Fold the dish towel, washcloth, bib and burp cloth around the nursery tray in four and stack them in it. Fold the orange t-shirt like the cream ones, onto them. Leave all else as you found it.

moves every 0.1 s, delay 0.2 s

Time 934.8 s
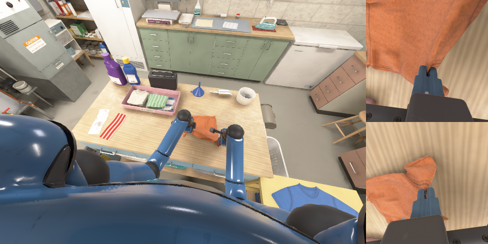C558 R559688324497598521480520404003e556655235 L514692346521596516479520404004e461653270

R497507488497500501500 L497504488497500500500
R498506489497500500500 L498504490497500501500
R498505490498500500500 L498504491497500501500
R499503494 L498502494
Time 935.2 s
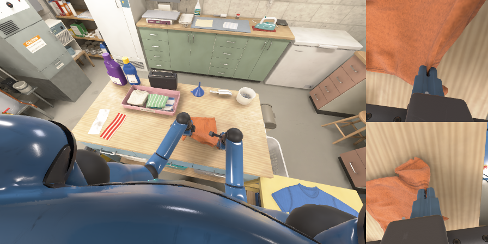C558 R558692318497599517480516403003e556655232 L513694340521597511479515403004e459653267

hold
hold
hold
hold
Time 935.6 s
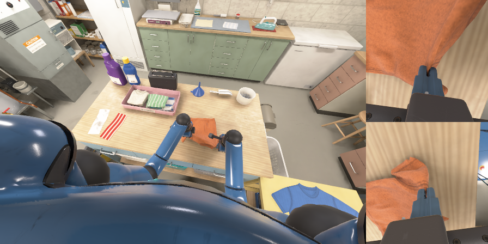C558 R557692317497599516479515403003e555655230 L512694339520597510479515403004e459654267

hold
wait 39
R501495502501500499500 L502498501501500500500
R503490505502500499500 L503497502502500500500
R504487507504500498500 L504495502502500499500
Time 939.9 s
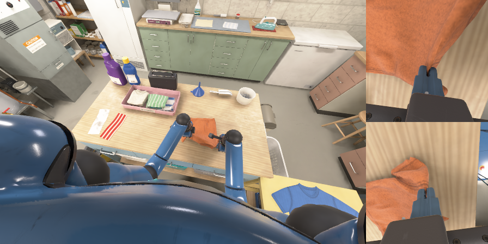C558 R558692317497599516479515403003e555655230 L512694339520597510479515403004e459654267

R505486509505501497500 L504494502502500499500
R505484509505501497500 L505494503502500500500
R506482510505500497500 L506494504503500500500
R506481511505500497500 L506494503503500499500
